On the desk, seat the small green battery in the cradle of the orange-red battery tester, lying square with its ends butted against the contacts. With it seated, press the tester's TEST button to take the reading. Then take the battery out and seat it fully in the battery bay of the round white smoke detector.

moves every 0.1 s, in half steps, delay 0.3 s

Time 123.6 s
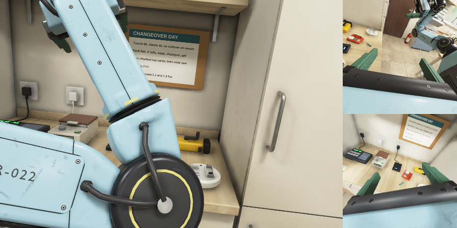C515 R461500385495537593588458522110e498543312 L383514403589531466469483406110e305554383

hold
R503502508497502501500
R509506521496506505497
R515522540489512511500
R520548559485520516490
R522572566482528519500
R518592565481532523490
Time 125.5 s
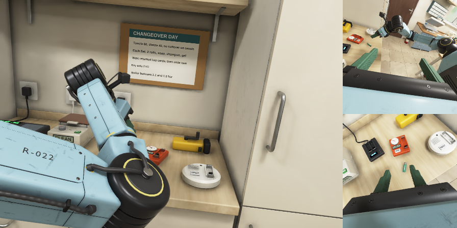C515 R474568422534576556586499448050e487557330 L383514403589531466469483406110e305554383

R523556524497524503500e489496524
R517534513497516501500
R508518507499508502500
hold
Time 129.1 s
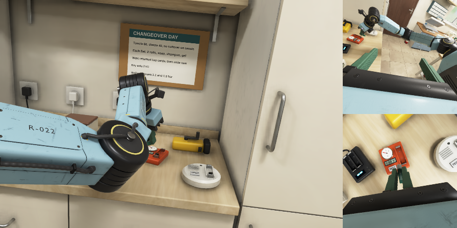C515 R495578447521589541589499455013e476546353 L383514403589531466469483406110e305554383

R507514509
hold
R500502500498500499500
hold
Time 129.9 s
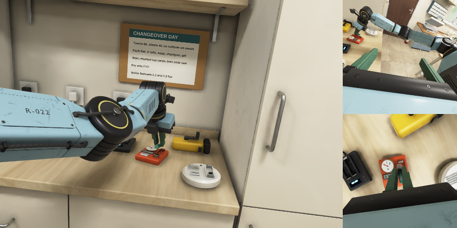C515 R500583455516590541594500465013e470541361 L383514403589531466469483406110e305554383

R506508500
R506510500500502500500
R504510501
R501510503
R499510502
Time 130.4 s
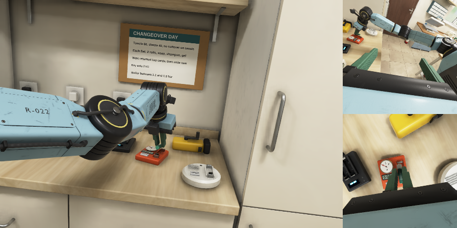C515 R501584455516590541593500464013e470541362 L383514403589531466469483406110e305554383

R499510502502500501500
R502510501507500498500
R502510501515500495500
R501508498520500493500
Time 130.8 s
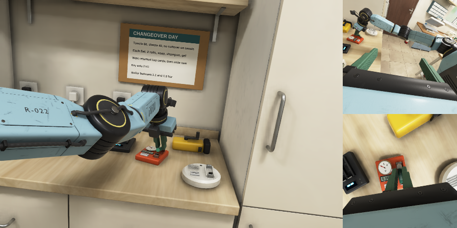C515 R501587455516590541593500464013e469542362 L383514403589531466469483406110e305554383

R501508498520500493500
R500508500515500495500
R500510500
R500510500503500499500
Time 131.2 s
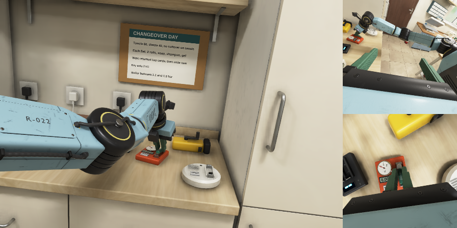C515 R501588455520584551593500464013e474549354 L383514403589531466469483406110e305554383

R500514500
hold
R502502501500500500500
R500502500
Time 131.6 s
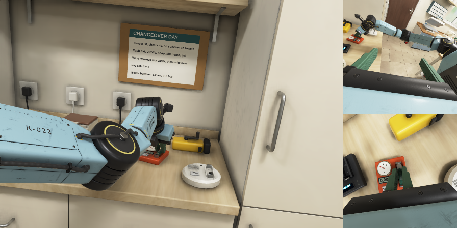C515 R501589455521580556593500464013e476551352 L383513403589531466469484406110e305554383

hold
hold
hold
hold
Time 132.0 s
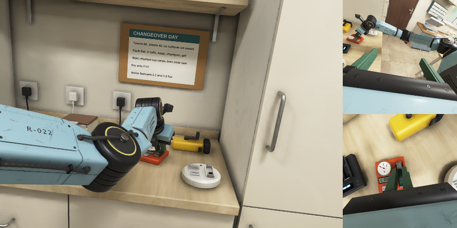C515 R501589455521580556593500464013e476551351 L383514403589531466469483406110e305554383

R500502500497500501510
R500502500497500501508
hold
hold
hold
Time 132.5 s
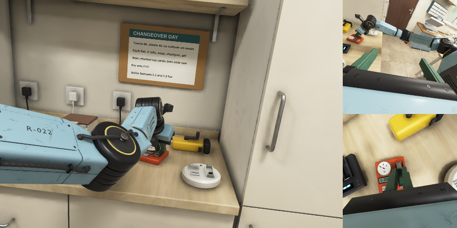C515 R501589455521581555593500464013e476550352 L383514403589531466469483406110e305554383

R500496500493500502500
R500488500483500504500
R499480502480500507500
R498478499477500509500
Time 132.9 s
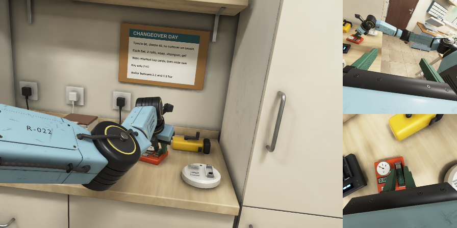C515 R501589455521582553593500464021e475550353 L383514403589531466469483406110e305554383

R497484497485498507500
R499492497493500502500
hold
R500500500500500500479
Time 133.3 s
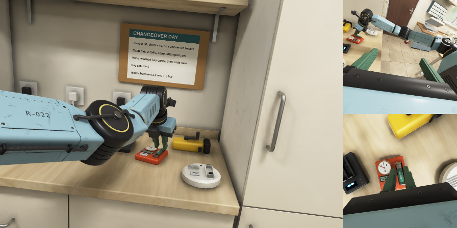C515 R501585455516590542593500464021e470541361 L383514403589531466469483406110e305554383

hold
hold
R502500501
hold
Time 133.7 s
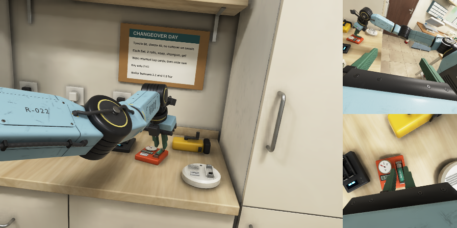C515 R501585455516590541593500464005e470541361 L383514403589531466469483406110e305554383

R500506500
R500514500
R500518500
R498516499
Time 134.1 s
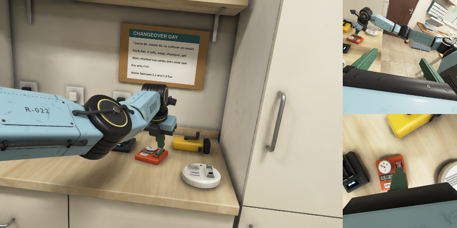C515 R501585455516590541593500464000e470541361 L383514403589531466469483406110e305554383

R498510499
hold
hold
R492494499
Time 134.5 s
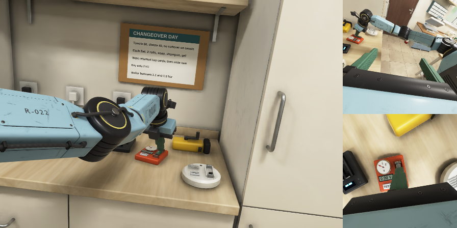C515 R501588455516590541593500464000e469542361 L383513403589531466469483406110e305554383

R481482499
R467478496
R457486490
R455502489
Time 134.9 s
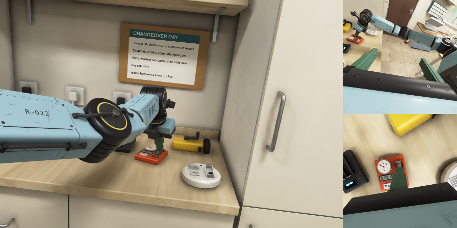C515 R499586455516590541593500464000e470542361 L383514403589531466469483406110e305554383

R456516492
R470524495
R484524496
R494522498
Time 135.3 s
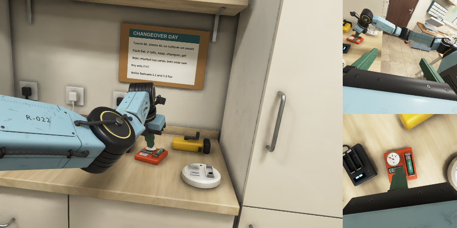C515 R490586453516590541593500464000e472547357 L383514403589531466469483406110e305554383

R498520499
R500514500
R502504501
R504488501
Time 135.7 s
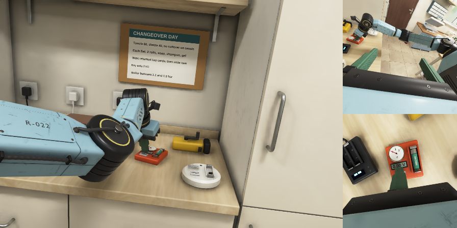C515 R488591452516590541593500464000e472549356 L383514403589531466469483406110e305554383

R509472504500502500511
R525466507505502498500
R537470510508500497519
R547484512510500497500
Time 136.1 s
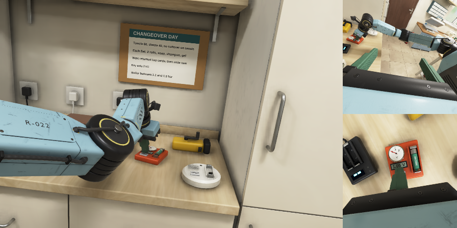C515 R489588453516590541593500464002e472548357 L383514403589531466469483406110e305554383

R547500512510500497500
R537508510508500497500
R523508507
R512504502
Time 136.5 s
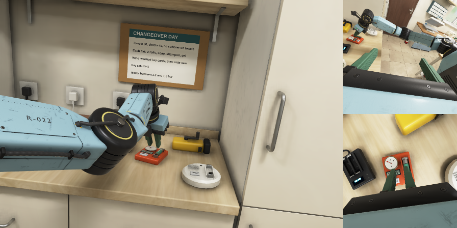C515 R498584455518587546593500464021e473545357 L383514403589531466469483406110e305554383

hold
R500500500
hold
hold
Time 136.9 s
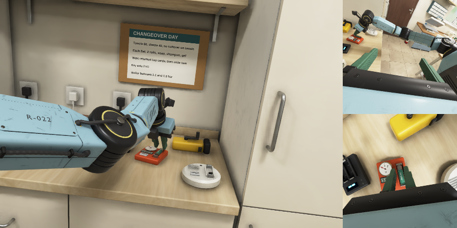C515 R501585456519586548593500463021e473545357 L383514403589531466469483406110e305554383

R500504500
R498508499
R498510499
R499510502
R500510500500498500500
R500510500
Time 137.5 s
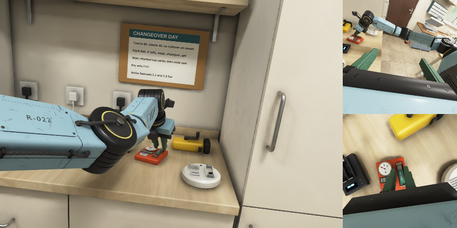C515 R501587456519586548593500463021e473546357 L383514403589531466469483406110e305554383

R500508500
R500508500
R500510500
R501510498
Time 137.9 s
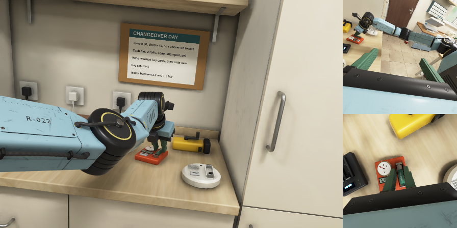C515 R501589456518586548593500464021e472546357 L383514403589531466469483406110e305554383

R500500500
hold
hold
hold
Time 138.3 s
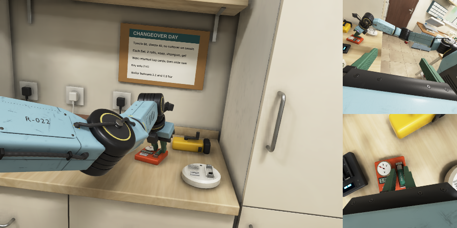C515 R501589456518586548593500464021e473546357 L383514403589531466469483406110e305554383

hold
hold
R501500498500500500479
hold
hold
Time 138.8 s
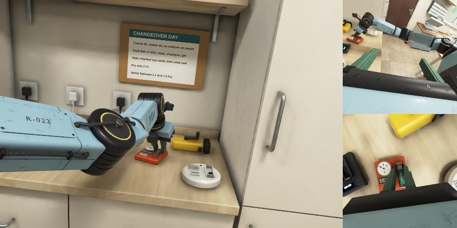C515 R501589456518586548593500464021e472546357 L383514403589531466469483406110e305554383

hold
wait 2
R499500502493500478500
R497498501485500456500
R494496504480500445500
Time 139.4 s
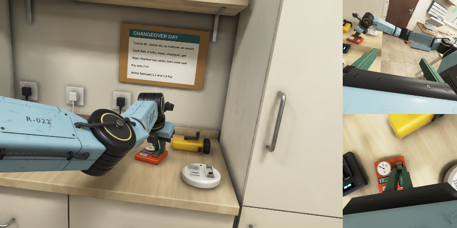C515 R501589456518586548593500464013e473546357 L383514403589531466469483406110e305554383

R496494505480500447500e473482526
R497494503485500460500
Re494486510
R501500498505500515500
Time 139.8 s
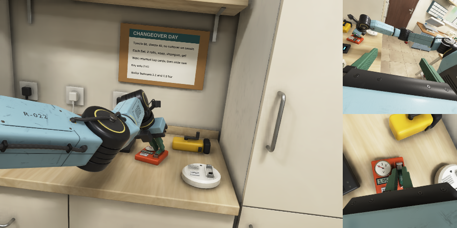C515 R500588456548579537587463467013e468545361 L383514403589531466469483406110e305554383

R505498498515500540500
R505500498520500553500
R503500499520500553500
R503500499514500537500
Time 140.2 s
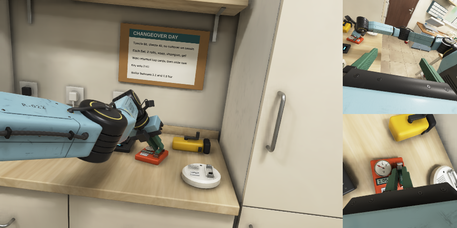C515 R500588456543581539589469466013e470543360 L383514403589531466469483406110e305554383

R503498499507500520510
R500500500503500508506
hold
hold
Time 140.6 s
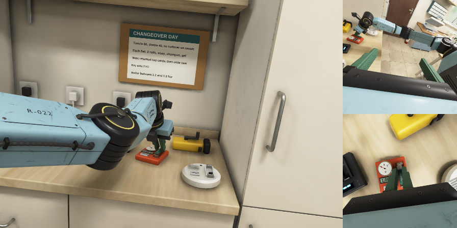C515 R501588456520585548593499464018e475543356 L383514403589531466469483406110e305554383

hold
R498504499
R498508499
R500508500
R502506501500500500481
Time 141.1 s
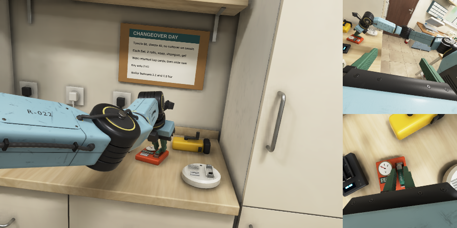C515 R501588456519585549593500464019e475543356 L383514403589531466469483406110e305554383

R500502500
hold
hold
R500502500499500497500
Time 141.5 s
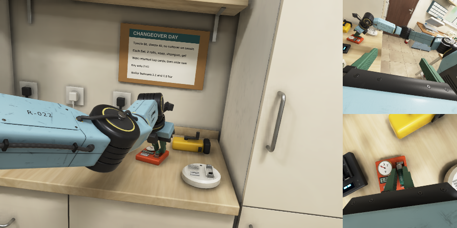C515 R501589456519585549593500464013e475544356 L383514403589531466469483406110e305554383

R500500500498500482500
R500498500498500465500
R498496499506502455500
R498496499515504456500
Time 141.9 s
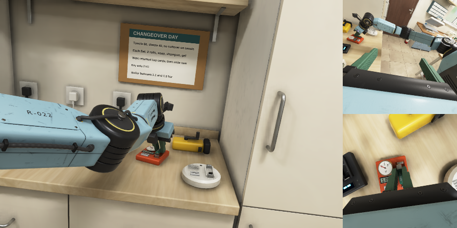C515 R501589456523584548593495464013e475544356 L383514403589531466469483406110e305554383

R496496499521504463500
R496496499523504473500
R498494499518502486500
R500484500511500498500
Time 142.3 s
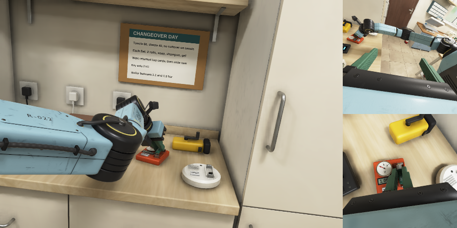C515 R500588455549569553586470460013e477548352 L383514403589531466469483406110e305554383

R504464500
R508448495499498502500
R527442480490494503500
R550444465483490506500
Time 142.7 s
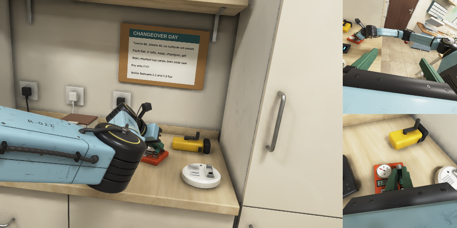C515 R500584455553561559584469456013e479548349 L383514403589531466469483406110e305554383

R567464453477488510500
R574484447473484513500
R576500446473482515500
R579508445473482515500
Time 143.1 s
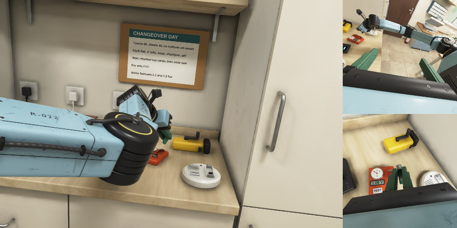C515 R510573448546569555588468465013e486541344 L383514403589531466469483406110e305554383

R577518444473482515500
R575524445475480514500
R565528452480484512500
R554528459485488507500
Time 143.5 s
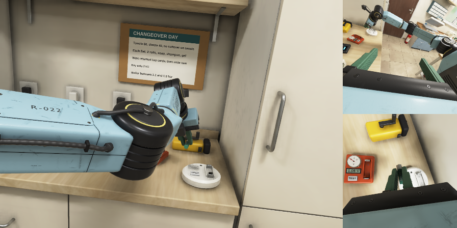C515 R526575436531584545595474483013e490536340 L383514403589531466469483406110e305554383

R537524471490492505500
R521516484495496502500
R509508493
hold
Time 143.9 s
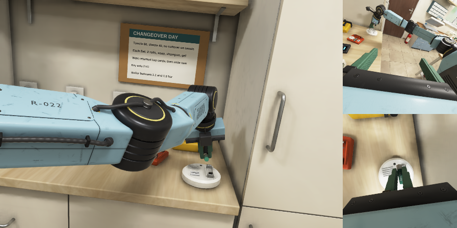C515 R538581428521590538598479495013e488534343 L383514403589531466469483406110e305554383

hold
hold
R502502501
R503504499
R503506497
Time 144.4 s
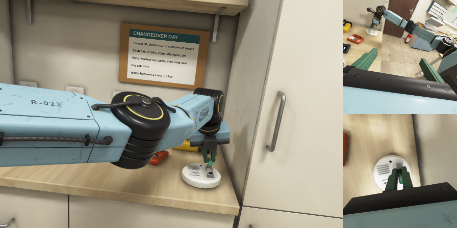C515 R539582427521591537598479496013e488534343 L383514403589531466469483406110e305554383

R503508497
R503508497
R501508498500502500500
R501510498
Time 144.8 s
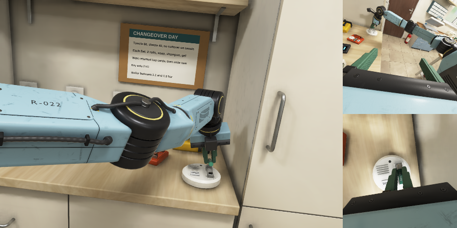C515 R540583426521591537598479496013e488534344 L383514403589531466469483406110e305554383

R500510500
R499510502
R499510504
R501510503504500500500
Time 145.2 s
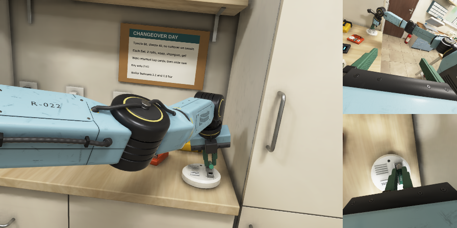C515 R540585426521591537598479495013e488535343 L383514403589531466469483406110e305554383

R502510501513500499500
R501508498520500499500
R501510498520500499500
R501512498515500499500
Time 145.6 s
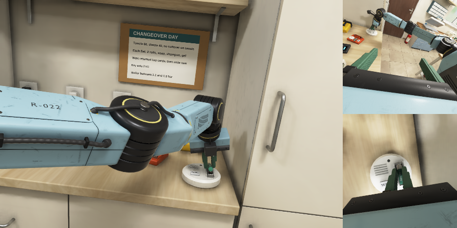C515 R540587427521590539598479495013e489537341 L383514403589531466469483406110e305554383

R501518498509500499500
R502502501496500500500
hold
hold
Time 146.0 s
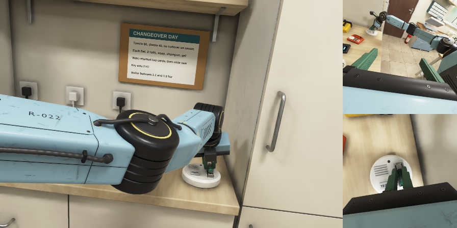C515 R540586427522583552597479492013e493539333 L383513403589531466469484406110e305554383

hold
hold
hold
hold
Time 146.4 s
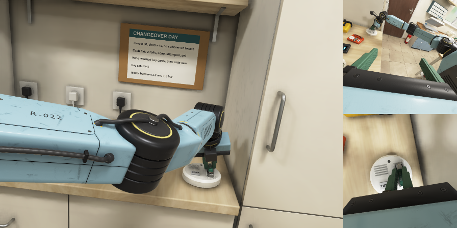C515 R540586427522584549597479492013e492539335 L383514403589531466469483406110e305554383

R500500500
hold
hold
R500500500500500500510
R500500500500500500508
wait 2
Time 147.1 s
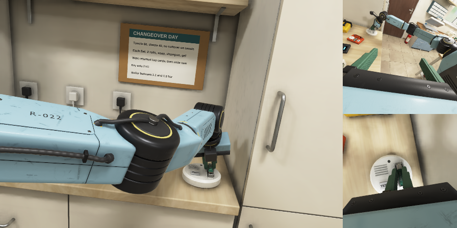C515 R540586427522584549597479492018e492539335 L383514403589531466469483406110e305554383

R500496500504510506500
R500486500509528516500
R503480499513540522500
R506478496514542525500
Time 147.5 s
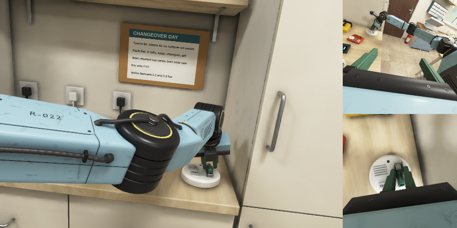C515 R540586427522584549598481490021e492539334 L383514403589531466469483406110e305554383

R505486493512532520479
R501494496507516509500
hold
hold
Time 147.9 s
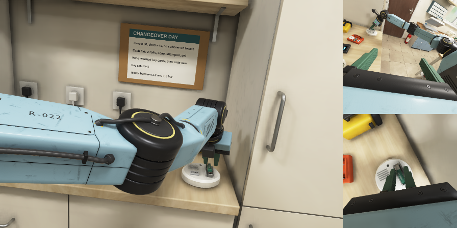C515 R541582426522583551593499462019e493538332 L383514403589531466469483406110e305554383

R502504501
R501514498
R500520500
R500518500
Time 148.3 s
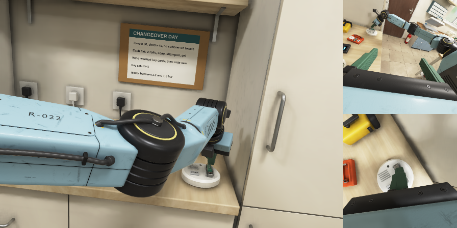C515 R541582426522583552592500460000e493538332 L383514403589531466469483406110e305554383

R500514500
hold
hold
R498492499494502500510
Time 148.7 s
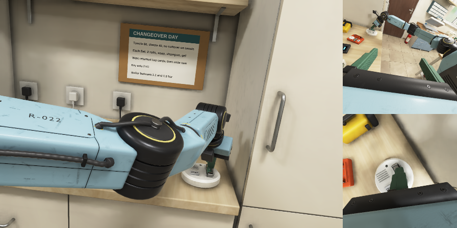C515 R541585426522582552592500460000e493539332 L383514403589531466469483406110e305554383

R496474499488504498539
R493448495484506496500
R485434488480508497540
R480436479480508497540
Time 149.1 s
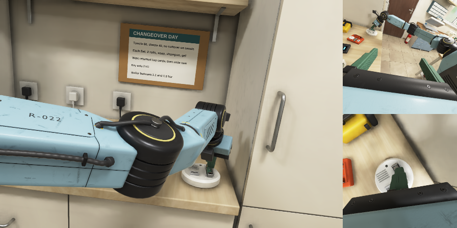C515 R541583426523584548591498459013e493538333 L383514403589531466469483406110e305554383

R477448476481506495528
R483466478486506497500
R487482484492504499500
R493494491
